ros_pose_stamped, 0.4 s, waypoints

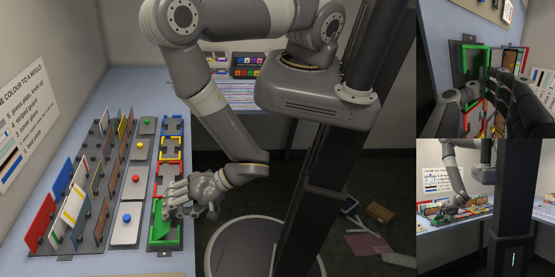R 326 320 67, 71 30 -63, 58 25 77, 0, tips 0 -12 176, 30 10 178, 0 10 178, -30 10 178. Base. Camera 82 784 712, 24 -77 -59, -95 -32 4
pose: {position: {x: 0.3258, y: 0.3197, z: 0.0666}, orientation: {x: 0.500, y: 0.753, z: 0.358, w: 0.236}}
gripper: {position: 0.0000}
thumb: {thumb_x: 0.0000, thumb_y: -0.0123, thumb_z: 0.1756}
index: {index_x: 0.0303, index_y: 0.0097, index_z: 0.1780}
middle: {middle_x: 0.0000, middle_y: 0.0097, middle_z: 0.1777}
ring: {ring_x: -0.0303, ring_y: 0.0097, ring_z: 0.1777}
base: {forward: 0.0000, left: 0.0000, turn_left: 0.000}

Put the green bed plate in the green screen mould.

pose: {position: {x: 0.3230, y: 0.3181, z: 0.0573}, orientation: {x: 0.522, y: 0.786, z: 0.276, w: 0.183}}
gripper: {position: 0.0101}
thumb: {thumb_x: 0.0000, thumb_y: -0.0198, thumb_z: 0.1758}
index: {index_x: 0.0303, index_y: 0.0176, index_z: 0.1781}
middle: {middle_x: 0.0000, middle_y: 0.0171, middle_z: 0.1778}
ring: {ring_x: -0.0303, ring_y: 0.0170, ring_z: 0.1778}
base: {forward: 0.0001, left: 0.0000, turn_left: 0.000}
